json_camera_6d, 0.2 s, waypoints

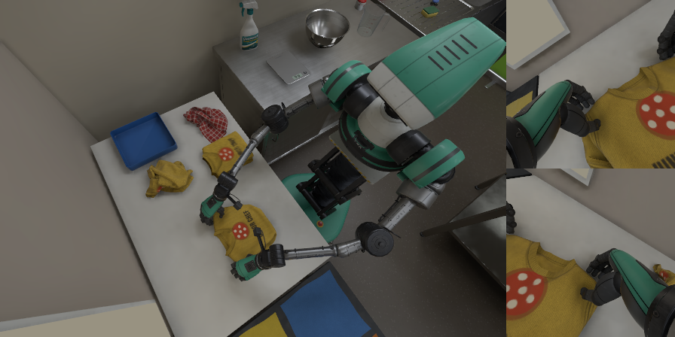R -162 220 1070, 7 57 82, -83 49 -27, 33, tips 15 23 124, 21 71 125, 4 71 126, -13 72 121, -28 73 109. L -45 379 1001, -15 26 95, 87 -42 25, 33, tips 15 -23 125, 21 -71 125, 4 -71 125, -12 -72 122, -28 -74 109. Base. Camera 1916, 5 -43 -90
{"right": {"position": [-0.162, 0.220, 1.070], "rotation": [0.551, 0.659, -0.512, -0.831, 0.487, -0.269], "gripper": 0.033, "thumb": [0.015, 0.023, 0.124], "index": [0.021, 0.071, 0.125], "middle": [0.004, 0.071, 0.126], "ring": [-0.013, 0.072, 0.121], "little": [-0.028, 0.073, 0.109]}, "left": {"position": [-0.045, 0.379, 1.001], "rotation": [-0.466, -0.869, 0.165, 0.873, -0.420, 0.248], "gripper": 0.033, "thumb": [0.015, -0.023, 0.125], "index": [0.021, -0.071, 0.125], "middle": [0.004, -0.071, 0.125], "ring": [-0.012, -0.072, 0.122], "little": [-0.028, -0.074, 0.109]}, "base": [0.000, 0.000, 0.000]}

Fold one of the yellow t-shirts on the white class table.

{"right": {"position": [-0.161, 0.220, 1.071], "rotation": [0.552, 0.658, -0.512, -0.831, 0.486, -0.270], "gripper": 0.026, "thumb": [0.015, 0.027, 0.124], "index": [0.021, 0.066, 0.125], "middle": [0.004, 0.065, 0.126], "ring": [-0.013, 0.067, 0.122], "little": [-0.028, 0.068, 0.109]}, "left": {"position": [-0.044, 0.378, 1.002], "rotation": [-0.466, -0.869, 0.165, 0.873, -0.420, 0.248], "gripper": 0.026, "thumb": [0.015, -0.028, 0.125], "index": [0.021, -0.067, 0.125], "middle": [0.004, -0.066, 0.125], "ring": [-0.012, -0.067, 0.122], "little": [-0.028, -0.069, 0.109]}, "base": [0.000, 0.000, 0.000]}
